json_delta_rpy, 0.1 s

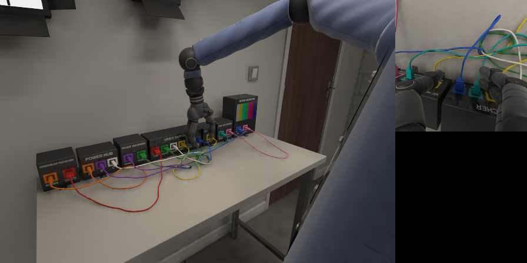R 815 -309 71, 0 -19 -98, -5 98 -19, 79, tips 0 -51 177, 15 50 178, -15 51 178. Base. Camera 82 250 423, 77 -55 -33, -58 -81 0

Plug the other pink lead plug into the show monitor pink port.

{"arm": {"position": {"x": -3.9, "y": 2.1, "z": -0.1}, "grip": 0.41}}
